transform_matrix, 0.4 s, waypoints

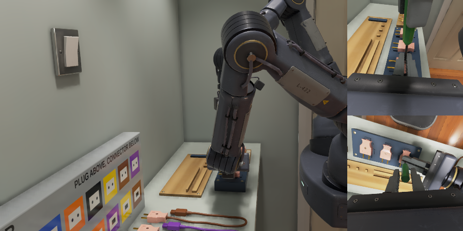R 377 0 160, 0 0 -100, -35 94 0, 24. L 377 4 67, 2 -92 -40, -100 -2 0, 4. Base. Camera 269 1054 417, 25 -95 -18, -97 -25 -5
right matrix: -0.938 -0.346 -0.002 0.377 -0.346 0.938 0.001 0.000 0.002 0.002 -1.000 0.160; gripper: 0.024
left matrix: 0.003 -1.000 0.017 0.377 -0.395 -0.017 -0.918 0.004 0.919 -0.004 -0.395 0.067; gripper: 0.004
base: 0.000 0.000 0.000

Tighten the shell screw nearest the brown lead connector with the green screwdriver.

right matrix: -0.851 -0.525 0.002 0.377 -0.525 0.851 -0.001 0.001 -0.001 -0.002 -1.000 0.160; gripper: 0.000
left matrix: 0.003 -1.000 0.017 0.377 -0.399 -0.017 -0.917 0.004 0.917 -0.004 -0.399 0.065; gripper: 0.006
